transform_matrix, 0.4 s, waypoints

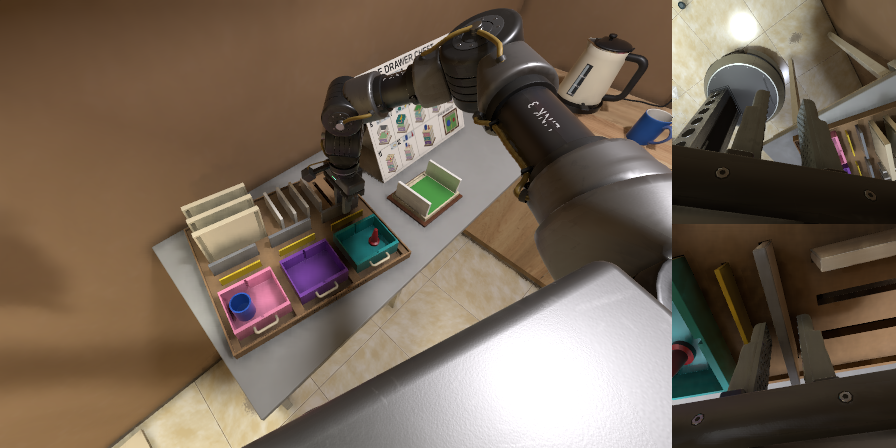R 583 -267 50, 0 0 -100, 99 13 0, 24. L 400 385 347, 0 0 -100, 87 -50 0, 26. Base. Camera 118 -32 645, 55 -26 -79, -42 -91 0
right matrix: -0.127 0.992 -0.003 0.583 0.992 0.127 -0.003 -0.267 -0.002 -0.003 -1.000 0.050; gripper: 0.024
left matrix: 0.499 0.867 0.001 0.400 0.867 -0.499 -0.002 0.385 -0.002 0.002 -1.000 0.347; gripper: 0.026
base: 0.000 0.000 0.000

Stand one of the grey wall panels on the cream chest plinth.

right matrix: -0.118 0.993 0.000 0.583 0.993 0.117 -0.003 -0.266 -0.003 -0.001 -1.000 0.047; gripper: 0.000
left matrix: 0.504 0.864 -0.003 0.400 0.864 -0.504 0.004 0.385 0.002 -0.004 -1.000 0.347
